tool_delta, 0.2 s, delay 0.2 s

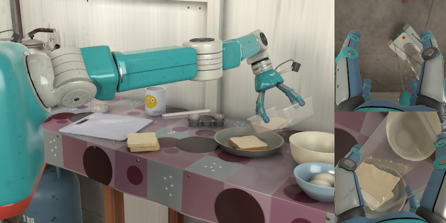R 325 331 1091, 36 89 -29, -82 15 -55, 110, tips 0 -67 124, 89 0 113, 0 56 125, -92 0 111. L -496 227 1092, 0 100 0, 99 0 16, 126, tips 0 73 123, 73 0 123, 0 -73 123, -73 0 123. Camera 456, 0 29 96, 100 1 0

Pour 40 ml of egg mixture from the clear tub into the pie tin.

R497501501503506500485t500508502i489502507m499489501r510502506 L500500500
